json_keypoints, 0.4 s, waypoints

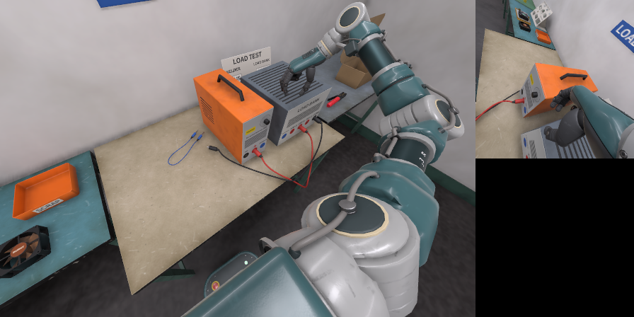R 462 -510 335, -3 3 -100, 62 78 0, 39, tips 15 20 124, 24 74 125, 6 74 125, -10 41 66, -22 39 59. Base. Head -32 55. Camera 114 -45 679, 49 -30 -82, -53 -85 0
{"arm": {"points": [465.8, -512.9, 455.0, 444.0, -532.9, 335.0, 480.8, -486.6, 335.2], "thumb": [14.9, 20.1, 123.8], "index": [23.8, 74.1, 124.9], "middle": [5.9, 74.2, 125.0], "ring": [-10.0, 40.7, 65.6], "little": [-21.8, 39.1, 59.3]}, "base": [0.0, 0.0, 0.000], "head": [-0.562, 0.954]}

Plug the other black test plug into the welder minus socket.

{"arm": {"points": [504.5, -403.2, 473.5, 458.8, -410.3, 358.8, 511.3, -383.5, 351.6], "thumb": [14.9, 19.9, 123.9], "index": [23.7, 74.2, 124.9], "middle": [5.9, 74.3, 125.0], "ring": [-10.0, 40.5, 65.0], "little": [-21.5, 39.3, 59.1]}}
